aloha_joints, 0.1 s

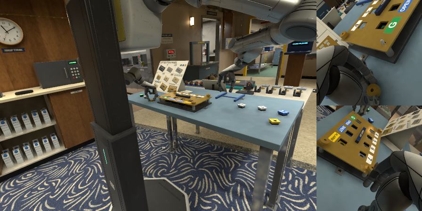R joints 26 63 -50 119 80 -51 -37, 481 -239 965, 1 -1 -100, 11 99 -1, 35, tips 14 26 134, 26 77 136, 7 77 135, -11 43 71. L joints -13 59 -51 125 -4 -39 44, 328 261 867, 0 0 -100, -87 50 0, 19, tips 15 -32 135, 26 -69 136, 6 -66 136, -11 -43 71. Torso joints 918. Base. Camera -352 -622 1196, 61 72 -33, 74 -66 -9
[-0.225, 1.022, -0.896, 2.183, -0.073, -0.675, 0.770, 0.18, 0.015, -0.032, 0.135, 0.026, -0.069, 0.136, 0.006, -0.066, 0.136, -0.011, -0.043, 0.071, 0.456, 1.106, -0.867, 2.078, 1.396, -0.897, -0.652, 0.34, 0.014, 0.026, 0.134, 0.026, 0.077, 0.136, 0.007, 0.077, 0.135, -0.011, 0.043, 0.071, 0.918, 0.000, 0.000, 0.000]

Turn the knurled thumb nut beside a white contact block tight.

[-0.227, 1.024, -0.895, 2.186, -0.073, -0.676, 0.771, 0.03, 0.016, -0.041, 0.132, 0.025, -0.062, 0.134, 0.006, -0.063, 0.134, -0.011, -0.044, 0.071, 0.627, 1.001, -0.942, 1.949, 1.633, -1.118, -1.070, 0.35, 0.014, 0.024, 0.134, 0.025, 0.077, 0.136, 0.007, 0.077, 0.135, -0.011, 0.044, 0.071, 0.917, 0.000, 0.000, 0.000]
